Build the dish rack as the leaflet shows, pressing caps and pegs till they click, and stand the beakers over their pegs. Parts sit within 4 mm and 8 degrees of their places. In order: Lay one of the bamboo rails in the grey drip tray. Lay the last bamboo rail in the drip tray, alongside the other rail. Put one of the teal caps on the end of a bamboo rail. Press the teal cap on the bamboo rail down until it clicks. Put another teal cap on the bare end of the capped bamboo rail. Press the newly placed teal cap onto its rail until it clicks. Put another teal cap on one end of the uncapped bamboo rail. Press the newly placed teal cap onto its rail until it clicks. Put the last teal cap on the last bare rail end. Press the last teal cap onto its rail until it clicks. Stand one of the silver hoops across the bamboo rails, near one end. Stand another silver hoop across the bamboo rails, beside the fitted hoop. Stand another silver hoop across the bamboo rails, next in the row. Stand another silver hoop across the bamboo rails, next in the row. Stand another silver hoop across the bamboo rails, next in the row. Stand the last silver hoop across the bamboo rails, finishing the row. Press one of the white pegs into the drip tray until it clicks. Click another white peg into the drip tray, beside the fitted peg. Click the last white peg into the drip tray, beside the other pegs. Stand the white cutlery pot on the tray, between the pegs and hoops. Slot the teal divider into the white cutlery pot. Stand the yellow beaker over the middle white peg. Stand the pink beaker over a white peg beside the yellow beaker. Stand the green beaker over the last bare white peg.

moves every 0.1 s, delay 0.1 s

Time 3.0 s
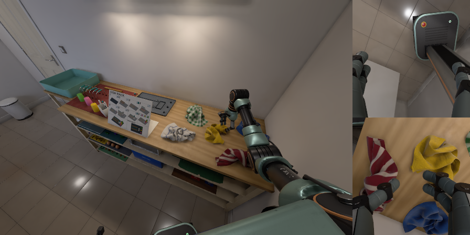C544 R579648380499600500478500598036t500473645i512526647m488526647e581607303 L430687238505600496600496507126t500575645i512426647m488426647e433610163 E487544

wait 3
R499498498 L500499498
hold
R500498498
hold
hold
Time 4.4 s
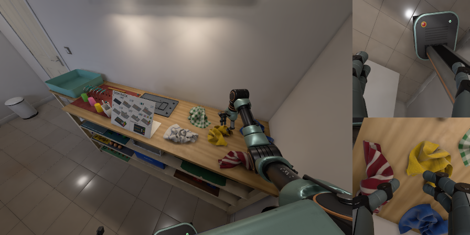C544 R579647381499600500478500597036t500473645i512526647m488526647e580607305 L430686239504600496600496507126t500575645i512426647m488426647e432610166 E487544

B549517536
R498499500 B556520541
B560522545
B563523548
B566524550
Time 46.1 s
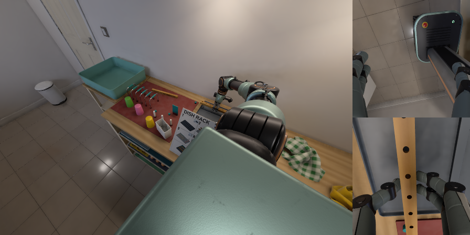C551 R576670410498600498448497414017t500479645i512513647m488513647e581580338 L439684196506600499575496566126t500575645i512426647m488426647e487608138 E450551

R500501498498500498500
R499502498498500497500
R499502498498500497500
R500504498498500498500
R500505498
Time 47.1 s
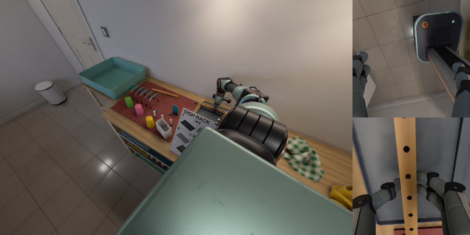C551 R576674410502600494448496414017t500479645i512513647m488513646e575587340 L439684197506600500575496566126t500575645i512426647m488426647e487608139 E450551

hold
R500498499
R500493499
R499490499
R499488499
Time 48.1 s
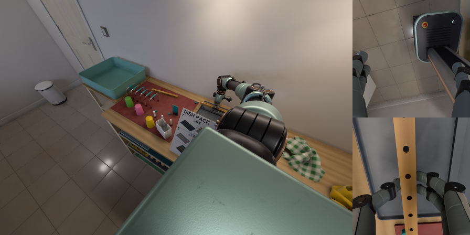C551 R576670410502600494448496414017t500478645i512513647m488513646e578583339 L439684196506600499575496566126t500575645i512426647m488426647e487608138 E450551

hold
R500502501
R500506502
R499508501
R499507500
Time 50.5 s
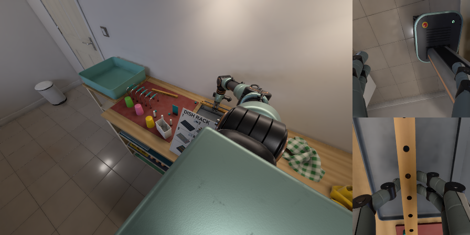C551 R576671410502600494448496414017t500479645i512513647m488513647e576584340 L439684196506600499575496566126t500575645i512426647m488426647e487608138 E450551

R508499493
R508499493499500499500
R506499494
hold
R501499498
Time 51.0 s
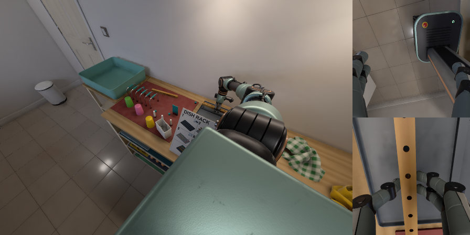C551 R579671408503600492448495415017t500479645i512513647m488513647e578583339 L439684196506600499575496566126t500575645i512426647m488426647e487608138 E450551

hold
Ri500491496m500493497
R500500499
R500503499
R500505499
R500505499
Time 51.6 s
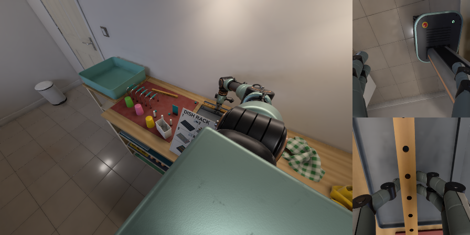C551 R579672408503600492448495415017t500478645i512513646m488513646e578584339 L439684196506600499575496566126t500575645i512426647m488426647e487608138 E450551

R500504499
R499505499
R500504498
hold
R500499499
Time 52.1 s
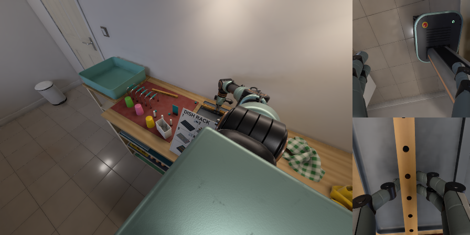C551 R579676408503600492448495415017t500478645i512513646m488513646e576587339 L439684196506600499575496566126t500575645i512426647m488426647e487608138 E450551

hold
hold
R501505499
R501512499
R500513498
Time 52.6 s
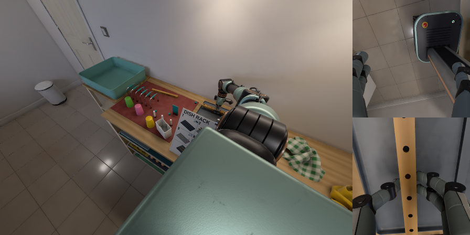C551 R579677408503600492448495415017t500479645i512513646m488513646e574588339 L439684196506600499575496566126t500575645i512426647m488426647e487608138 E450551

R500509499
R501504499
hold
hold
hold
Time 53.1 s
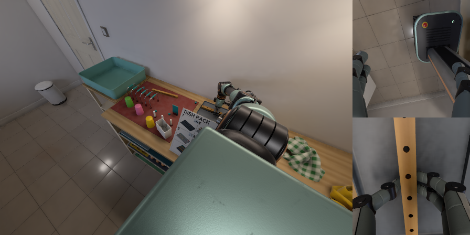C551 R580681408503600492448495415017t500479645i512513646m488513646e570591340 L439684196506600499575496566126t500575645i512426647m488426647e487608139 E450551

Rt500505499i500495499m500496499
Rt500499500i500499500m500499500
Rt500498500i500501500m500502500
Rt500497500i500503500m500503500
Rt500496500i500504499m500504499
Rt500493501i500509500m500509500
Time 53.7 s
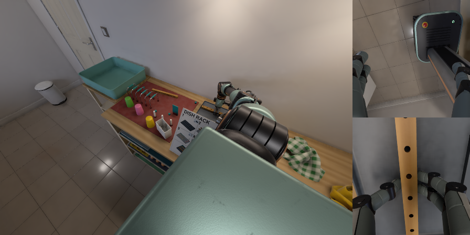C551 R580681408503600492448495414020t500478645i512515647m488515647e571591340 L439684196506600500575496566126t500575645i512426647m488426647e487608139 E450551

Rt500492501i500508500m500510500
Rt500491501i500506500m500507500
Rt500490502m500503500
Rt500491502
Rt500492502
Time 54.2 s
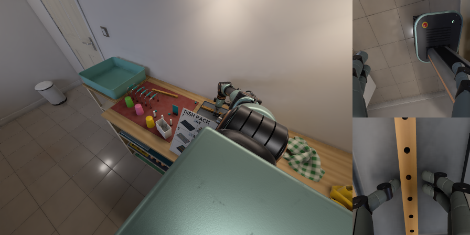C551 R580681408504600492448495414034t500473645i512524647m488525646e571591340 L439684196506600500575496566126t500575645i512426647m488426647e487608139 E450551

Rt500492502
hold
Rt500492501
hold
R500496500t500480500i500511500m500510500
R500488500t500478500i500512500m500511500
R499478500500500500500t500487500i500510500
R497470499t500504500
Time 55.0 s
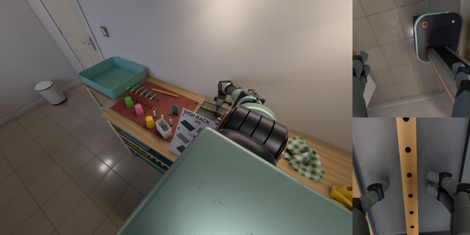C551 R580678408504600492448495415062t500454646i512533647m488532647e573589339 L439684196506600499575496566126t500575645i512426647m488426647e487608138 E450551

R490468500501500501500t500511500
R481472502502499501500
R472480504503499502500
R464490505504500503500
R467497505504500502500t500501500
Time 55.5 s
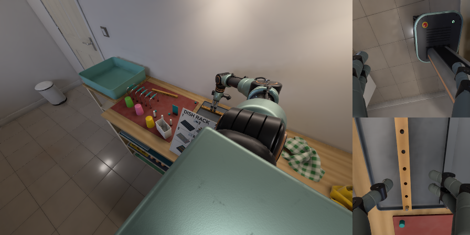C551 R571665410502600496449498414056t500462645i512535647m488535646e581576340 L439684196506600499575496566126t500575645i512426647m488426647e487608139 E450551

R474499504503500502500
R484499503502500501500
hold
R499499499
hold
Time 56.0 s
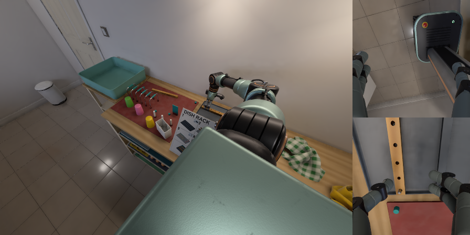C551 R561665412501600500449500414055t500463645i512535647m488535646e580579340 L439684196506600499575496566126t500575645i512426647m488426647e487608138 E450551

hold
B503500501
B510499502
B521498505
B533498508
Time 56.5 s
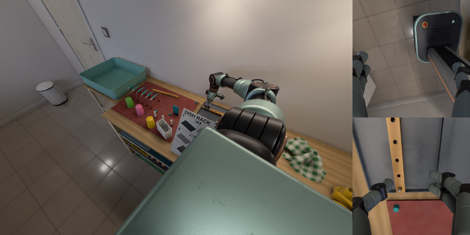C551 R561665412500600500449500414055t500463645i512535647m488535646e580579340 L439684197506600500575496566126t500575645i512426647m488426647e486608139 E450551

B543497511
B552497512
B558496514
B563496515
B566496516
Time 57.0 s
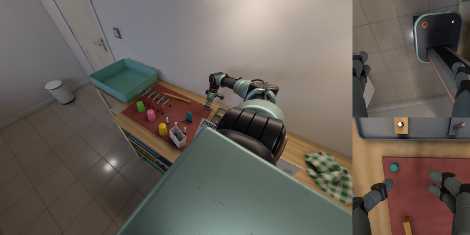C551 R561665412500600500449500414055t500463645i512535647m488535646e583579337 L439684196506600499575496566126t500575645i512426647m488426647e488608136 E450551

B568496516
B568496517
B564496516
B559496515
R500498498 B551497512
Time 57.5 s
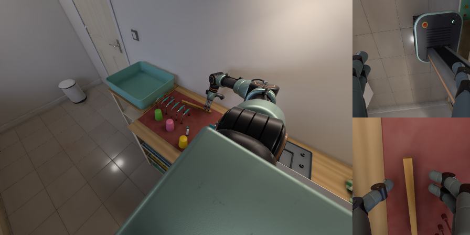C551 R561665411501600500449500414055t500463645i512535647m488535646e584578336 L440684196506600499575496566126t500575645i512426647m488426647e489608135 E450551

B544497511
B535498508
B523498506
B512499503
hold
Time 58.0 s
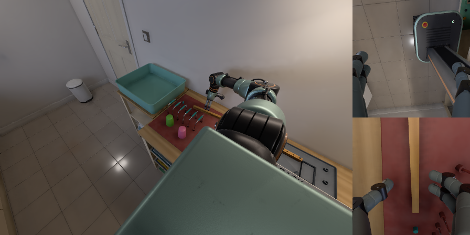C551 R562665411501600500449500414055t500463645i512535647m488535646e581578339 L440684196506600499575496566126t500575645i512426647m488426647e488608137 E450551

hold
hold
hold
hold
hold
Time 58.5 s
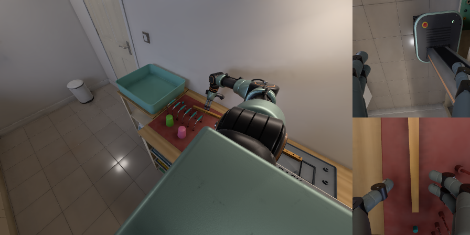C551 R561665412500600500449500414055t500463645i512535647m488535646e580578340 L439684196506600500575496566126t500575645i512426647m488426647e486608139 E450551

hold
hold
R501498498
R505498498
R509499498500501500500
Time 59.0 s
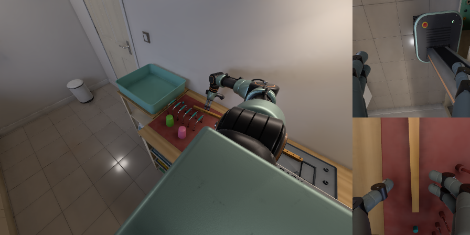C551 R561665412500600500449500414055t500463645i512535647m488535646e580578340 L439684196506600499575496566126t500575645i512426647m488426647e487608138 E450551

R508503499
R505507499500501501500
R501506499
hold
hold
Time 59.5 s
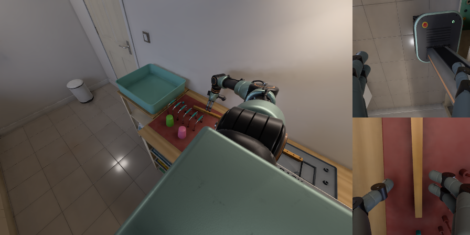C551 R564667411499600500448500415055t500463645i512535647m488535646e580579339 L439684196506600499575496566126t500575645i512426647m488426647e487608138 E450551

hold
R501506498
R501514498500500499500
R500518497
R500516498
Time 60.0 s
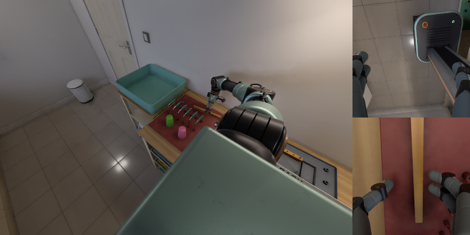C551 R565671411500600500448500415055t500463646i512535647m488535646e579583339 L439684196506600499575496566126t500575645i512426647m488426647e487608138 E450551

R501513500
R501510501
R502505502
R503500504
R502497504
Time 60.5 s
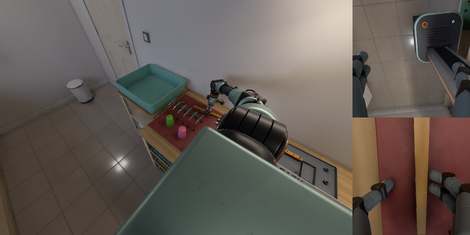C551 R566677412500600500448500415055t500463645i512535647m488535646e574590338 L439684196506600499575496566126t500575645i512426647m488426647e487608138 E450551

R502495503
R502494503
R503494503
R503495503
R502495504
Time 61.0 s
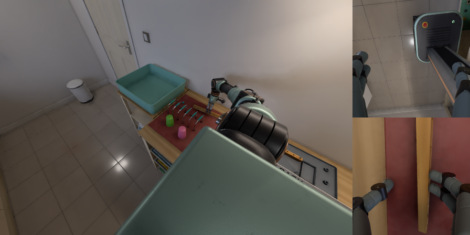C551 R567675414500600500448500415055t500463646i512535647m488535646e572589340 L439684196506600499575496566126t500575645i512426647m488426647e487608138 E450551

R502496505
R503496505
R503497504
R503498504
R503498504
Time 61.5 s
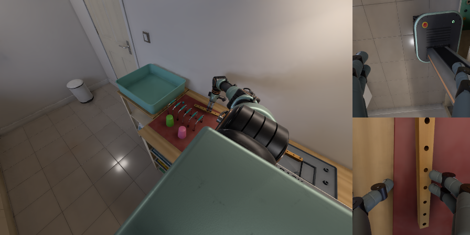C551 R569674417500600500448500415055t500463646i512535647m488535646e569589342 L439684196506600499575496566126t500575645i512426647m488426647e487608138 E450551

R503497504
R502492502
R500487499
R499484497
R498485495
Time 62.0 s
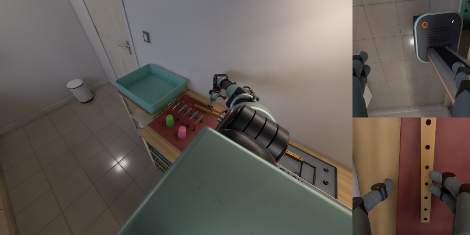C551 R569671418500600500448500415055t500463645i512535647m488535646e568588343 L439684196506600499575496566126t500575645i512426647m488426647e487608138 E450551

R499489496
hold
R499499499
hold
R500498499t500504500i500496500m500496500
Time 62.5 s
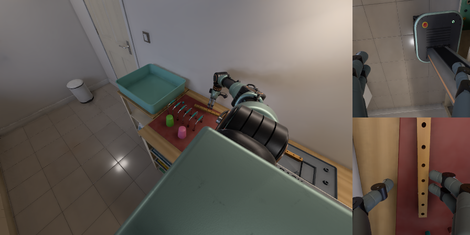C551 R569667418500600500448500415055t500463646i512535647m488535646e572586342 L439684196506600499575496566126t500575645i512426647m488426647e487608138 E450551

R500489499t500505500i500495500m500495500
R499477499t500505500i500495500
R495464500501499500500t500505500i500495500m500495500
R489457501500498500500t500505500i500495500m500495500
R479461504500496500500t500502500i500499500m500499500
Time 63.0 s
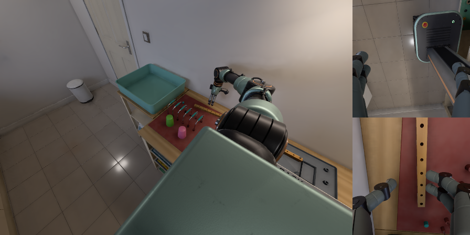C551 R567657418501600501449501414044t500469646i512530647m488530647e577579342 L439684196506600499575496566126t500575645i512426647m488426647e487608138 E450551

R470469507500495501500t500504499i500497499m500497499
R465483509499494501500t500502500i500498500m500498500
R462494510499493500500t500504499i500496499m500497499
R466499508500494500500t500507498i500494499m500495499
R474499505501496500500t500501500i500499500m500500501
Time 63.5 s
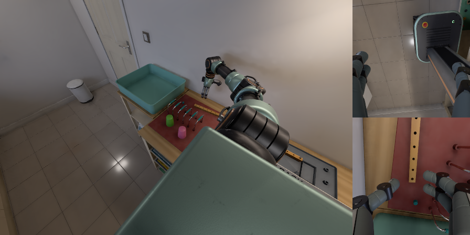C551 R551646423500600500458500409035t500473645i512526646m488526646e570580345 L439684196506600499575496566126t500575645i512426647m488426647e487608138 E450551

R486498502t500498501i500501501m500500501
R495498499500499500500
hold
Ri500501500
hold
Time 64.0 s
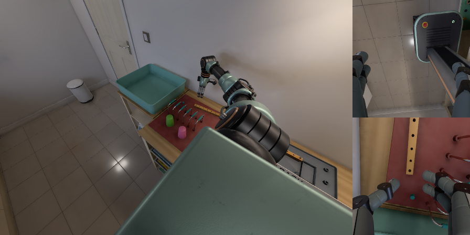C551 R546646424500600500461500408036t500473646i512526647m488526647e564584347 L439684196506600499575496566126t500575645i512426647m488426647e487608138 E450551

R500499499
B501501497
B503507484
B505514467
B507520455
B508519456
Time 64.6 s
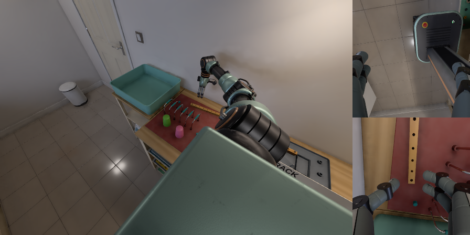C551 R546647424500600500460500408036t500473646i512526647m488526647e562584347 L439684196506600499575496566126t500575645i512426647m488426647e488608137 E450551

B506515466
hold
hold
hold
hold
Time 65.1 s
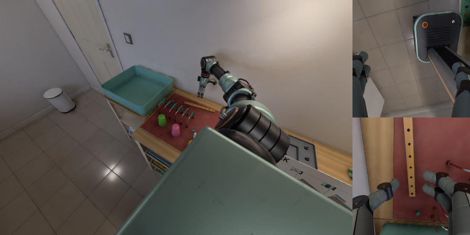C551 R546646424500600500461500408036t500473646i512526647m488526647e565584347 L440684196506600500575495566126t500575645i512426647m488426647e487608139 E450551

hold
hold
hold
hold
hold
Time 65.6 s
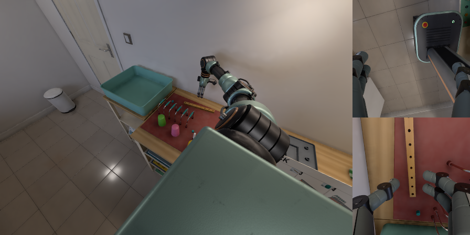C551 R546646424500600500461500408036t500473646i512526647m488526647e565584347 L439684196506600500575496566126t500575645i512426647m488426647e487608138 E450551

hold
hold
R499501498 L500502498
R499507498e500509500 L499509498e500509500
R500515498e500517500 L500517499e500518500
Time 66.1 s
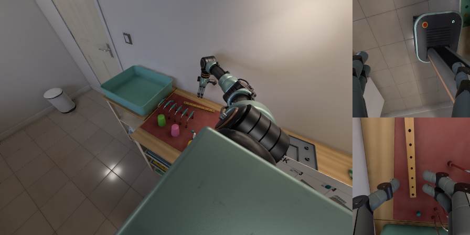C551 R546647424500600500460500408036t500473646i512526647m488526647e564584347 L439685196506600499575496566126t500575645i512426647m488426647e487608138 E450551

R501522499e499523500 L500523500e501523501
R500525500e498523500 L500525500e501523502
R500523499e499522500 L500524499e500522501
R500519499e500521500 L500521499e500521500
R500519498e500522500 L500522498e500522500
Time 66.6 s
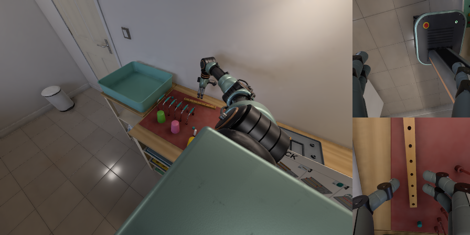C551 R546648424500600500460500408036t500473646i512526647m488526647e564583346 L439686196506600499575496566126t500575645i512426647m488426647e487607139 E450551

R499517498e501520500 L500518499e500521499
R500511499e502516500 L500512499e499517497
hold
R500499499
hold
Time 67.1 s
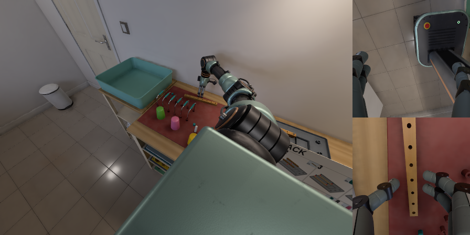C551 R546646424500600500460500408036t500473646i512526647m488526647e564584347 L439684196506600499575496566126t500575645i512426647m488426647e487608138 E450551

hold
hold
R500510499
R499519499
R499524499
R500523499
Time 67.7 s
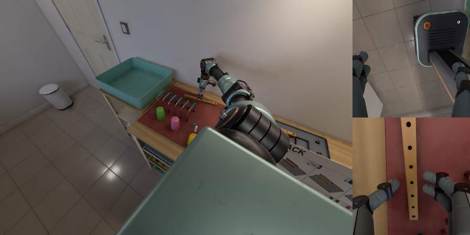C551 R546651424500600500460500408036t500473646i512526647m488526647e562586347 L439684196506600499575496566126t500575645i512426647m488426647e487608138 E450551

R500520499
R499513499
R500506499
hold
hold
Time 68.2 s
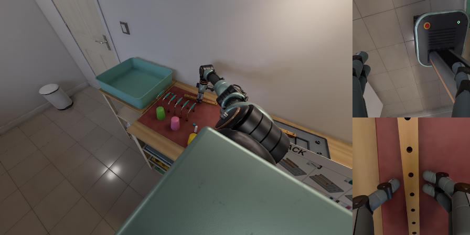C551 R546660424500600500460500408036t500473646i512526647m488526647e558589346 L439684196506600499575496566126t500575645i512426647m488426647e487608138 E450551

hold
Rt500505500i500495500m500495500
hold
Rt500505500i500495500m500495500
Rt500505500i500495500m500495500
Rt500505500i500495500m500495500
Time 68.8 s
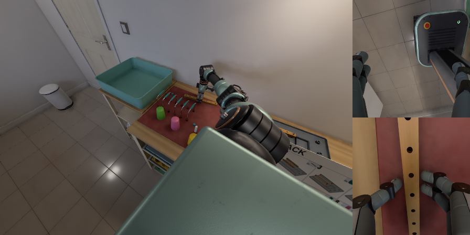C551 R546660424500600500460500408027t500477646i512522647m488521647e558589346 L439684196506600499575496566126t500575645i512426647m488426647e487608138 E450551

Rt500505500i500495500m500495500
Rt500505500i500495500m500495500
Rt500502499i500498499m500498499
Rt500506497i500496498m500496498
Rt500510496i500493497m500493497
Rt500511496i500492497m500492497
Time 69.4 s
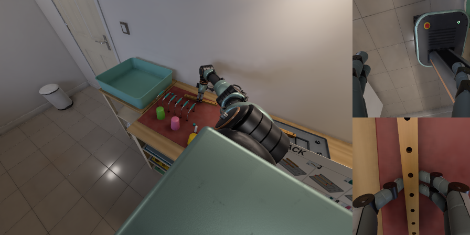C551 R546660424500600500460500408019t500482646i512518647m488518647e558589347 L439684196506600499575496566126t500575645i512426647m488426647e487608138 E450551

hold
Rm500491497
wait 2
R500491499
R500481499
R500471498
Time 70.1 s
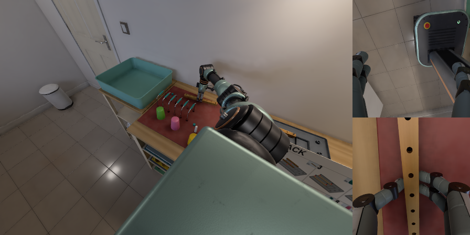C551 R546658424500600500461500408017t500483645i512517646m488517646e559589346 L439684196506600499575496566126t500575645i512426647m488426647e487608138 E450551

R501466498
R500468498
R500474499
R500485499
hold
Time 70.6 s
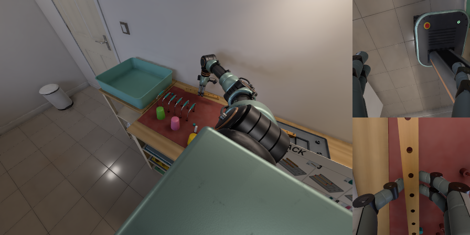C551 R546644424500600500460500408017t500483645i512517646m488517646e565583347 L439684196506600499575496566126t500575645i512426647m488426647e487608138 E450551

hold
hold
R499497498 L500498499
R499492498e500494500 L500494499e500494500
R500486499e499487500 L500488499e500487500
R501480499e499481500 L500481499e500481500
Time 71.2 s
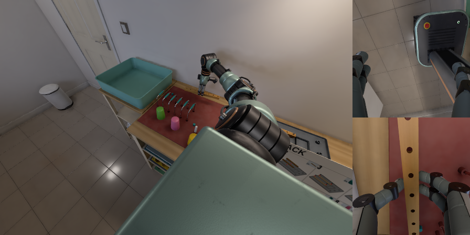C551 R546643424500600500461500408017t500483645i512517646m488517646e565582347 L439684196506600499575496566126t500575645i512426647m488426647e487608138 E450551

R500475499e500478500 L500476499e499479499
R500471499e501476500 L500473499e498477497
R500475498e501478500 L500476498e499479499
R500478498e500479500 L500479498e500479500
R500478499e499480500 L500480499e500480501
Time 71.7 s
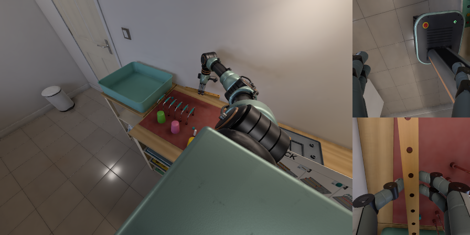C551 R546641424500600500461500408017t500483645i512517646m488517646e566582347 L439682196506600499575496566126t500575645i512426647m488426647e486608137 E450551

R500479499e499480500 L500480499e501480501
R500479498e500480500 L500480499e500480501
R500478498e500479500 L500479499e500480500
R500477499e500480500 L500480499e500480500
R500477499e499479500 L499479499e500480500
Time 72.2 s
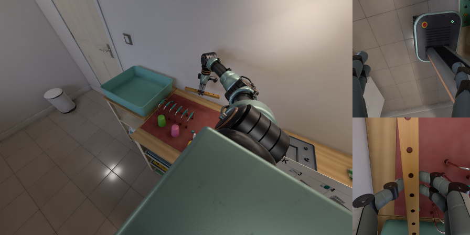C551 R546642424500600500461500408017t500483645i512517646m488517646e566582347 L439682196506600499575496566126t500575645i512426647m488426647e486608137 E450551

R500478498e499479500 L500479499e500479501
R500479498e499479500 L500480499e501479501
R500478499e499479500 L500479498e501479501
R500478499e499480500 L500480498e500480501
R499481498e499481500 L500483499e501481502
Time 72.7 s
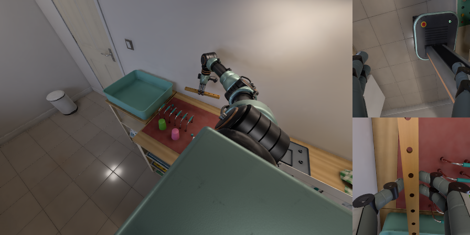C551 R546642424500600500460500408017t500483645i512517646m488517646e566582347 L439683196506600499575496566126t500575645i512426647m488426647e486608137 E450551

R499487498e498486500 L500489499e502485503
Le502493503
hold
hold
hold
